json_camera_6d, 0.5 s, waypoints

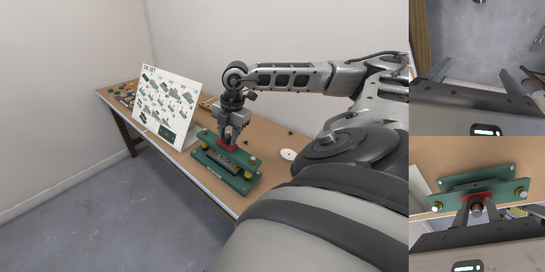R 78 8 519, 0 77 64, 74 43 -51, 37. L -424 54 132, 0 76 65, -70 46 -55, 110. Base. Head -46 40. Camera 1269, 0 -76 -64
{"right": {"position": [0.078, 0.008, 0.519], "rotation": [0.669, -0.478, 0.569, 0.743, 0.431, -0.512], "gripper": 0.037}, "left": {"position": [-0.424, 0.054, 0.132], "rotation": [0.719, 0.449, -0.531, -0.695, 0.464, -0.549], "gripper": 0.110}, "base": [0.000, 0.000, 0.000], "head": [-0.800, 0.700]}

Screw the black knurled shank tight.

{"right": {"position": [0.078, 0.008, 0.519], "rotation": [-0.382, -0.594, 0.708, 0.924, -0.247, 0.292], "gripper": 0.037}, "left": {"position": [-0.424, 0.054, 0.132], "rotation": [0.719, 0.449, -0.531, -0.695, 0.464, -0.549], "gripper": 0.110}, "base": [0.000, 0.000, 0.000], "head": [-0.799, 0.700]}
